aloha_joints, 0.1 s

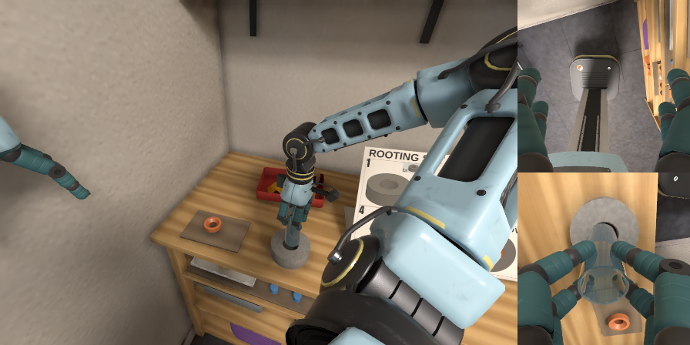R joints 25 134 -51 127 -64 55 84, 272 -476 134, 0 0 -100, -11 99 0, 13, tips 20 -15 129, 19 15 130, -19 16 131, -19 -18 130. L joints 130 -12 -109 43 -44 101 -37, 469 -75 371, 0 0 -100, 0 -100 0, 112, tips 19 66 131, 19 -66 131, -19 -66 131, -19 66 131. Torso joints 644. Base. Head -55 35. Camera 103 -75 581, 47 -67 -58, -82 -57 0
[2.270, -0.215, -1.910, 0.756, -0.760, 1.765, -0.639, 1.00, 0.019, 0.066, 0.131, 0.019, -0.066, 0.131, -0.019, -0.066, 0.131, -0.019, 0.066, 0.131, 0.433, 2.342, -0.883, 2.213, -1.114, 0.965, 1.461, 0.12, 0.020, -0.015, 0.129, 0.019, 0.015, 0.130, -0.019, 0.016, 0.131, -0.019, -0.018, 0.130, 0.644, 0.000, 0.000, 0.000, -0.961, 0.613]

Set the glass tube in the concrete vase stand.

[2.271, -0.214, -1.910, 0.759, -0.759, 1.765, -0.638, 1.00, 0.019, 0.066, 0.131, 0.019, -0.066, 0.131, -0.019, -0.066, 0.131, -0.019, 0.066, 0.131, 0.393, 2.308, -0.907, 2.217, -1.167, 0.905, 1.494, 0.00, 0.018, 0.014, 0.112, 0.019, -0.029, 0.096, -0.019, -0.029, 0.096, -0.019, 0.027, 0.096, 0.644, 0.000, 0.000, 0.000, -0.960, 0.612]
